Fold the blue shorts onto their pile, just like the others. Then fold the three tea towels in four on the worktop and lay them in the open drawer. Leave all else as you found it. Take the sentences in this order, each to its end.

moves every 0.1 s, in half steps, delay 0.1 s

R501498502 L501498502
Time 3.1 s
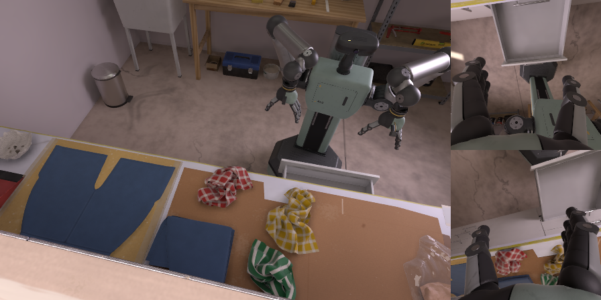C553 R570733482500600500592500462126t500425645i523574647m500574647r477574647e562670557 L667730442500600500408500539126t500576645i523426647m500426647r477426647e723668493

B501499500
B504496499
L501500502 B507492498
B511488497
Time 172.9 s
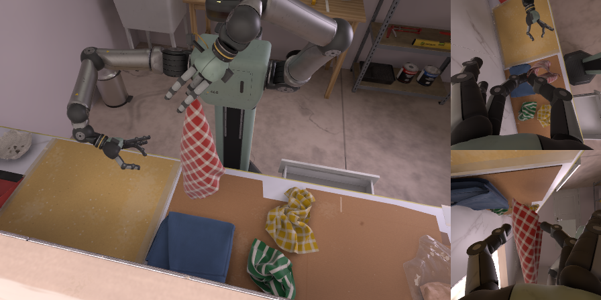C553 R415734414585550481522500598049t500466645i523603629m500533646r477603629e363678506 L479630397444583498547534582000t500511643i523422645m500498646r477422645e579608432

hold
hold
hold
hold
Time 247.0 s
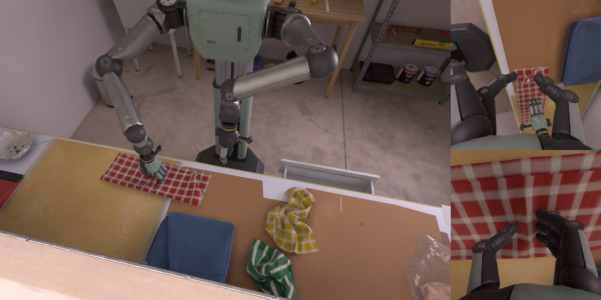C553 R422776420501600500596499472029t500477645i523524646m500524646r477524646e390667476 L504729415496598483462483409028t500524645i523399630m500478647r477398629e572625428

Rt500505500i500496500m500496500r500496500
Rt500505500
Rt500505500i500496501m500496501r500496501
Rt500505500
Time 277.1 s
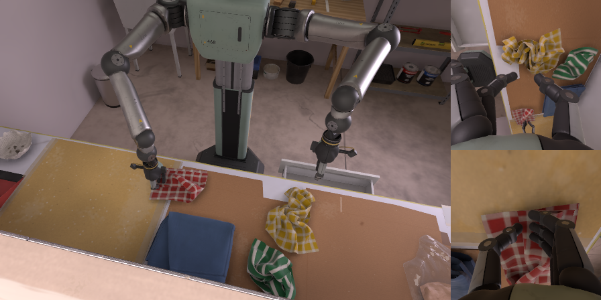C553 R426775411500600500508500600009t500486645i523512646m500513646r477512647e403655464 L587717389496599483471483406028t500524645i523399630m500478647r477398629e630626460

Rt500505500i500495500m500495500r500494500
Rt500505500i500495500m500495500r500494500
Rt500505500i500496500m500495500r500494499
Rt500505500i500496500m500495500r500494499
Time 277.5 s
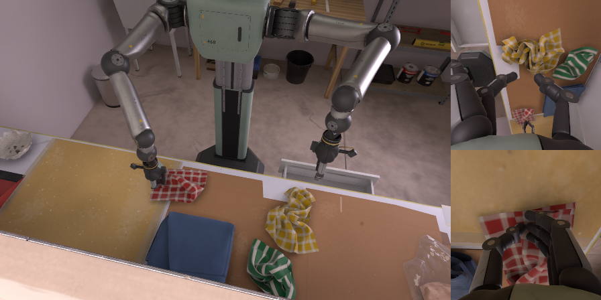C553 R427775411500600500508500600000t500492645i523506646m500507647r477505647e403655464 L587717389496599483471483406028t500524645i523399630m500478647r477398629e630626460

Rt500505500i500496500m500495500
Rt500506500i500496500m500494500r500497500
Rt500505497i500499499m500496498r500498499
Rt500515492i500494497m500490496r500493497
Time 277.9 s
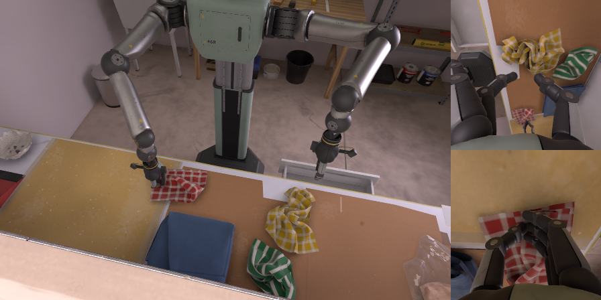C553 R427775411500600500508500600000t500493646i523503647m500506648r477501647e403654464 L587716389496599483471483406028t500524645i523399630m500478647r477398629e630626460

Rt500523487i500489495m500485493r500489495
Rt500525485i500488495m500483492r500488494
Ri500492496m500482492r500492496
Ri500497498
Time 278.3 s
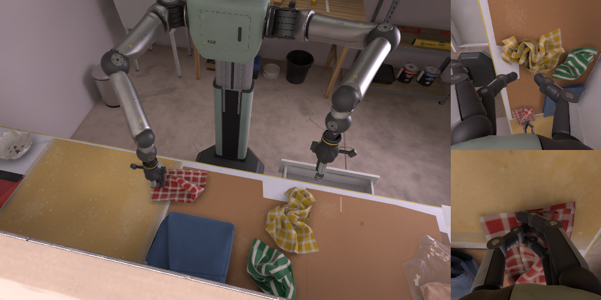C553 R427775410500600500508500600000t500498644i523493642m500509648r477490641e403654464 L587717389496599483471483406028t500524645i523399630m500478647r477398629e630626460

Rt500520487r500499500
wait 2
R498500507t500515490i500504502m500484493r500504501
R498496507t500495498i500521506m500502498r500516504
R499492504t500473502i500535507m500515499r500537507
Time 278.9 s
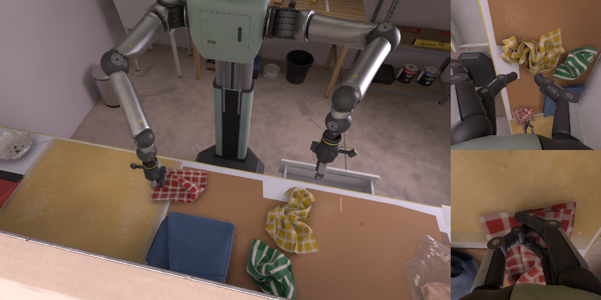C553 R426774411500600500508500600000t500498643i523496643m500511648r477493642e403654464 L587717389496599483471483406028t500524645i523399630m500478647r477398629e630626460

R499488502t500467502i500536504m500522499r500538505
R499484502i500525501m500518500r500528502
R499482502t500480500i500517499m500516499r500518499
R499484502r500511499
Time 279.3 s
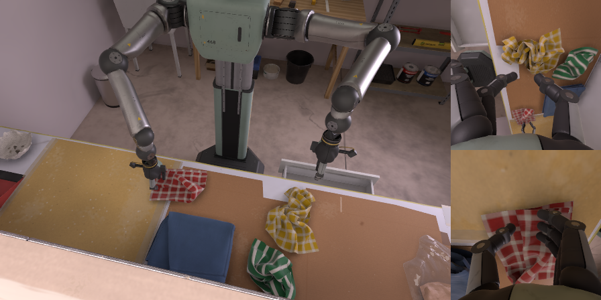C553 R426772411500600500508500600045t500468645i523532647m500531647r477530647e402652464 L587717389496599483471483406028t500524645i523399630m500478647r477398629e630626460

R499486502r500507500
R499488504
R502492506500498500500
R502492508
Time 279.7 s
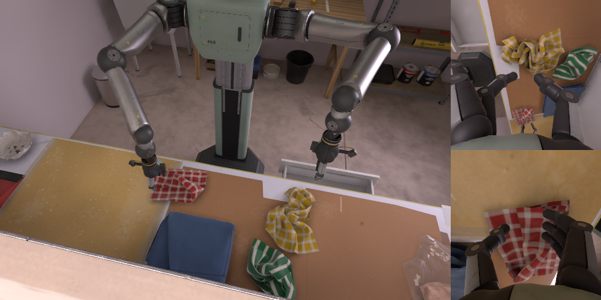C553 R426770411500600500508500600057t500462645i523537646m500537646r477536647e401651464 L587717389496599483471483406028t500524645i523399630m500478647r477398629e630626460

R501492510500498500500
R500492515
R503494518500498500500
R504494520
